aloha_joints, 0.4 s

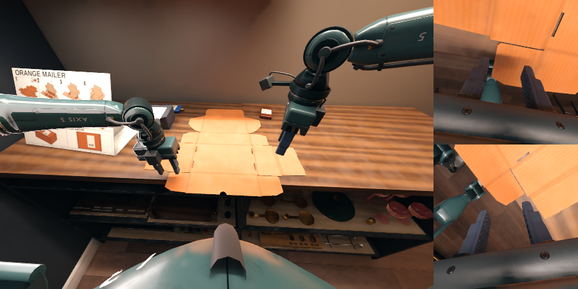R joints 137 37 -127 111 -55 72 -12, 408 -150 1074, 0 6 -100, 93 -37 -2, 44. L joints 104 50 -111 115 -83 71 63, 409 175 944, 0 -12 -99, 0 -99 12, 44. Torso joints 395. Base. Head 3 42. Camera 113 4 1329, 74 4 -67, 5 -100 0
[1.822, 0.866, -1.938, 2.014, -1.444, 1.238, 1.097, 0.40, 2.386, 0.637, -2.211, 1.930, -0.960, 1.249, -0.201, 0.40, 0.395, 0.000, 0.000, 0.000, 0.051, 0.733]

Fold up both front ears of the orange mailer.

[1.824, 0.867, -1.938, 2.014, -1.442, 1.239, 1.097, 0.40, 2.152, 0.753, -2.195, 2.007, -1.218, 1.147, 0.651, 0.40, 0.394, 0.000, 0.000, 0.000, 0.051, 0.730]
